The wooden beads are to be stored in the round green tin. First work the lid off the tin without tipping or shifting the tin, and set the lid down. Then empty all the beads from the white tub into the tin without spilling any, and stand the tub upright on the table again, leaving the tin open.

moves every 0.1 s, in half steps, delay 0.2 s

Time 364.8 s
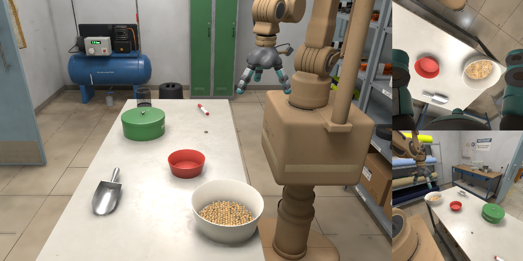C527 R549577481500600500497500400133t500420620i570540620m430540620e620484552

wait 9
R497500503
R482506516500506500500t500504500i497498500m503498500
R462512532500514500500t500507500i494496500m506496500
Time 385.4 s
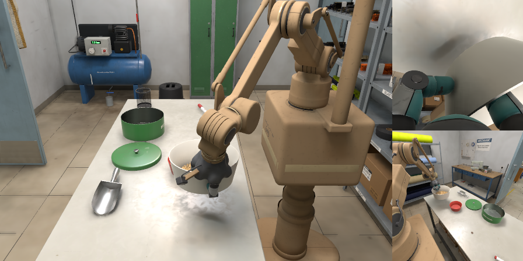C527 R505630430496593535488465593001t500484607i508504609m493504609e565529484

R433492589500504500500
R433484589496504501500
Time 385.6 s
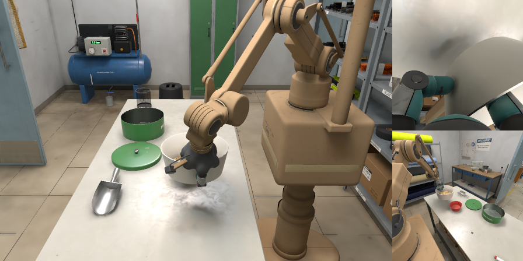C527 R498629439496593536490464593001t500484607i508504609m493504609e562527488

R433474587488504499500
R434466585480504498500
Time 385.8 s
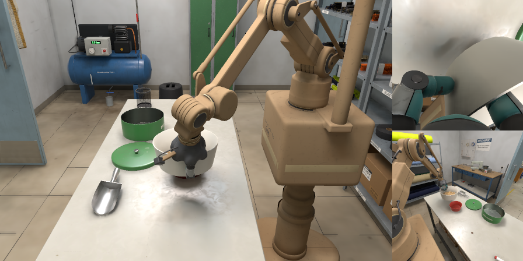C527 R490628449497594535491465593001t500484607i508504609m493504609e558525493

R436460586476504499500
R436456586473504500500
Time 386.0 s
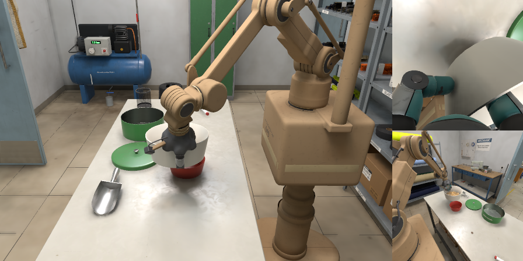C527 R483626458498595531492469595001t500484607i508504609m493504609e555522499

R437456586473502500500
R439456587471502500500
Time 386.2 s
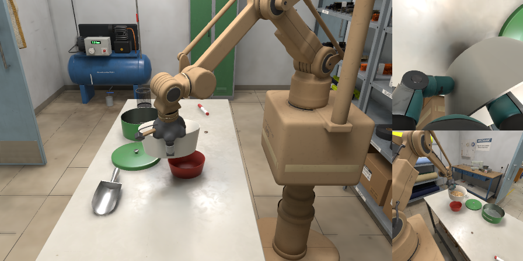C527 R476622468499598521494479597001t500484607i508504609m493504609e554518506

R441458587471504500500
R443460590469504499500
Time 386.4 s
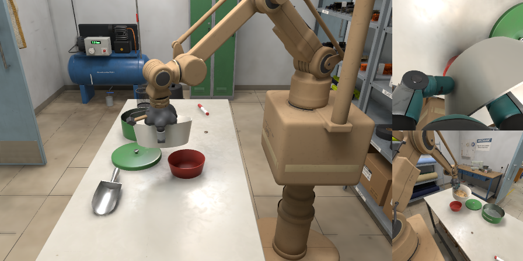C527 R469618477500599511494489599001t500484607i508504609m493504609e552515514

R442462592469504499500
R444464594469504499500
